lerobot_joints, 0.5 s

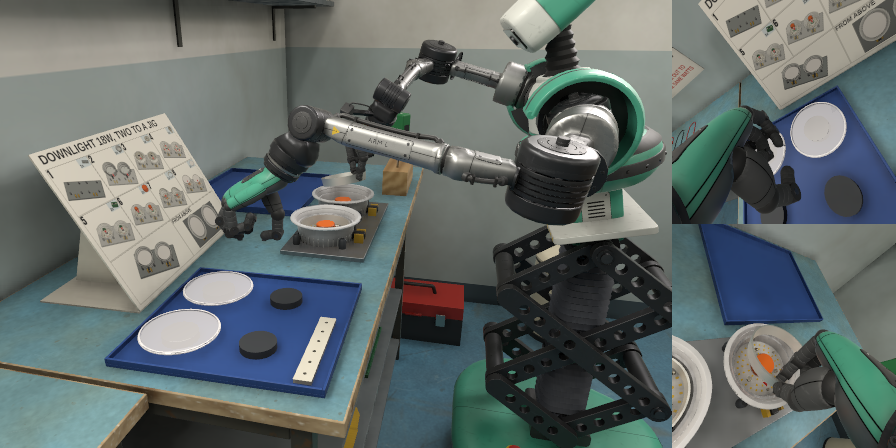R joints 120 10 -102 96 77 -103 127, 510 13 901, 0 0 -100, 71 -71 0, 0, tips 15 42 124, 16 53 125, 6 45 63, -10 43 56, -22 42 51. L joints 82 78 -60 91 72 -65 24, 591 469 904, -1 0 -100, -98 -18 1, 14, tips 17 -26 106, 18 -68 108, 6 -44 74, -10 -40 66, -21 -39 59. Torso joints 161. Base. Camera 279 1168 1229, 22 -91 -36, -97 -24 0
{"right_j1.pos": 120.2, "right_j2.pos": 9.7, "right_j3.pos": -101.9, "right_j4.pos": 95.9, "right_j5.pos": 76.8, "right_j6.pos": -103.1, "right_j7.pos": 127.4, "right_grip.pos": 0, "right_thumb_x.pos": 14.7, "right_thumb_y.pos": 42.0, "right_thumb_z.pos": 124.0, "right_index_x.pos": 16.4, "right_index_y.pos": 52.6, "right_index_z.pos": 125.4, "right_middle_x.pos": 6.4, "right_middle_y.pos": 44.8, "right_middle_z.pos": 62.8, "right_ring_x.pos": -9.9, "right_ring_y.pos": 43.0, "right_ring_z.pos": 55.6, "right_little_x.pos": -22.0, "right_little_y.pos": 42.3, "right_little_z.pos": 50.6, "left_j1.pos": 82.0, "left_j2.pos": 77.8, "left_j3.pos": -60.0, "left_j4.pos": 90.8, "left_j5.pos": 71.8, "left_j6.pos": -65.0, "left_j7.pos": 23.6, "left_grip.pos": 15, "left_thumb_x.pos": 17.3, "left_thumb_y.pos": -26.4, "left_thumb_z.pos": 106.3, "left_index_x.pos": 17.7, "left_index_y.pos": -68.1, "left_index_z.pos": 107.7, "left_middle_x.pos": 6.1, "left_middle_y.pos": -43.5, "left_middle_z.pos": 74.2, "left_ring_x.pos": -9.7, "left_ring_y.pos": -40.3, "left_ring_z.pos": 65.8, "left_little_x.pos": -21.1, "left_little_y.pos": -39.3, "left_little_z.pos": 59.4, "t1.pos": 160.6, "forward.pos": 0.0, "left.pos": 0.0, "turn_left.pos": 0.0}

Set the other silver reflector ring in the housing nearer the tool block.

{"right_j1.pos": 118.1, "right_j2.pos": 9.6, "right_j3.pos": -103.3, "right_j4.pos": 96.0, "right_j5.pos": 74.8, "right_j6.pos": -101.7, "right_j7.pos": 128.4, "right_grip.pos": 0, "right_thumb_x.pos": 21.2, "right_thumb_y.pos": 69.0, "right_thumb_z.pos": 110.9, "right_index_x.pos": 22.5, "right_index_y.pos": 25.7, "right_index_z.pos": 111.3, "right_middle_x.pos": 6.4, "right_middle_y.pos": 44.8, "right_middle_z.pos": 62.7, "right_ring_x.pos": -10.0, "right_ring_y.pos": 43.2, "right_ring_z.pos": 55.5, "right_little_x.pos": -21.7, "right_little_y.pos": 42.3, "right_little_z.pos": 50.5, "left_j1.pos": 82.0, "left_j2.pos": 77.9, "left_j3.pos": -60.0, "left_j4.pos": 90.8, "left_j5.pos": 71.8, "left_j6.pos": -65.0, "left_j7.pos": 23.6, "left_grip.pos": 15, "left_thumb_x.pos": 17.2, "left_thumb_y.pos": -25.7, "left_thumb_z.pos": 106.0, "left_index_x.pos": 17.3, "left_index_y.pos": -68.3, "left_index_z.pos": 107.5, "left_middle_x.pos": 6.1, "left_middle_y.pos": -43.4, "left_middle_z.pos": 73.7, "left_ring_x.pos": -9.8, "left_ring_y.pos": -40.3, "left_ring_z.pos": 65.3, "left_little_x.pos": -20.8, "left_little_y.pos": -39.4, "left_little_z.pos": 59.4, "t1.pos": 160.6, "forward.pos": 0.0, "left.pos": -0.1, "turn_left.pos": 0.0}
